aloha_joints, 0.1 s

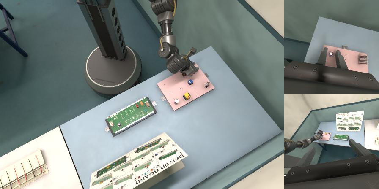R joints 154 18 -122 144 -5 -17 -26, 333 48 613, 28 78 -56, 92 -39 -9, 110. L joints -10 36 6 75 32 -96 -89, 214 705 57, -46 48 -74, 72 69 0, 27. Torso joints 922. Camera 787 626 1037, -33 -16 -93, -26 96 -7
[-0.173, 0.632, 0.100, 1.313, 0.565, -1.673, -1.547, 0.25, 2.693, 0.306, -2.127, 2.511, -0.092, -0.289, -0.460, 1.00, 0.922]

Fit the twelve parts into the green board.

[-0.153, 0.614, 0.093, 1.261, 0.555, -1.629, -1.536, 0.25, 2.694, 0.305, -2.126, 2.512, -0.092, -0.290, -0.459, 1.00, 0.922]
